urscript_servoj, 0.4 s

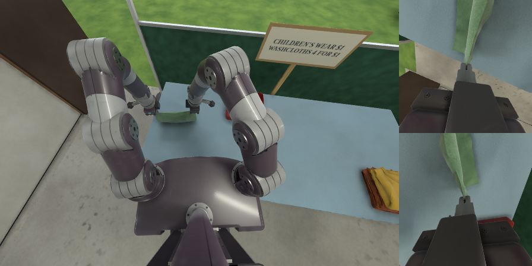R joints -28 36 19 96 -1 16 -61, 461 19 161, 19 9 -98, 98 0 19, 2. L joints 7 35 13 112 1 9 -99, 458 240 161, 19 2 -98, -98 1 -19, 2. Torso joints 747. Base. Camera 2 -2 841, 42 -1 -91, -3 -100 0
servoj([-0.4817, 0.6314, 0.3345, 1.6771, -0.0238, 0.2876, -1.0713]) # right
rq_move(249) # right
servoj([0.1292, 0.6053, 0.2301, 1.9514, 0.0119, 0.1616, -1.7213]) # left
rq_move(249) # left
set_torso([0.747])
set_base([0.000, 0.000, 0.0000])

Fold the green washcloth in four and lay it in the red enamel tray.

servoj([-0.5213, 0.6601, 0.4056, 1.7256, -0.0257, 0.1715, -1.0280]) # right
rq_move(255) # right
servoj([0.1430, 0.6416, 0.3165, 2.0066, 0.0138, 0.0082, -1.7375]) # left
rq_move(255) # left
